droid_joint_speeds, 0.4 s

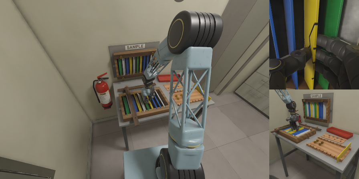R joints 9 28 10 121 -21 32 -78, 611 -28 57, 1 -10 -99, -10 99 -11, 1, tips 0 -16 175, 30 9 177, 0 9 177, -30 9 177. Torso joints 487. Base. Camera 21 191 796, 71 -10 -70, -15 -99 0

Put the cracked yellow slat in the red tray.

[-0.42, -0.03, -0.26, 0.02, -0.35, 0.10, 0.47, 1.00, 0.000, 0.000, 0.000, 0.000, 0.000, 0.000, 0.000, 0.000, 0.000, 0.000, 0.000, 0.000, 0.000, 0.000, 0.000, 0.000]
